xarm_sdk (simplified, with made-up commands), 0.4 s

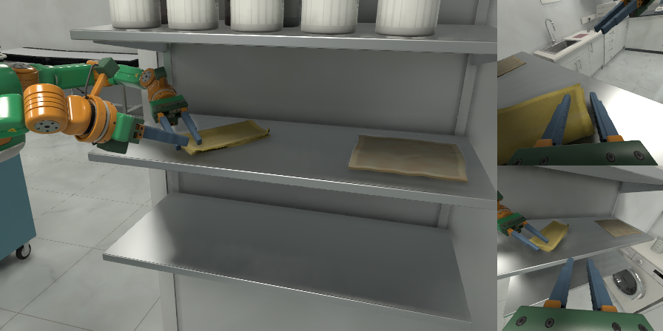R 558 1 1212, 41 82 -40, 90 -44 3, 26. L 494 189 1139, 66 -62 -44, -72 -69 -10, 38. Camera 892 -656 1451, -27 89 -37, 96 29 0
right.set_servo_cartesian([558.3, 1.4, 1211.5, 176.3, -66.4, 67.1])
right.set_gripper_position(275)
left.set_servo_cartesian([493.8, 188.7, 1138.7, -167.2, -63.3, -57.5])
left.set_gripper_position(399)

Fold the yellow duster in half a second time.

right.set_servo_cartesian([558.4, 1.5, 1211.4, 176.3, -66.4, 67.1])
left.set_servo_cartesian([493.4, 189.3, 1135.1, -167.2, -63.3, -57.5])
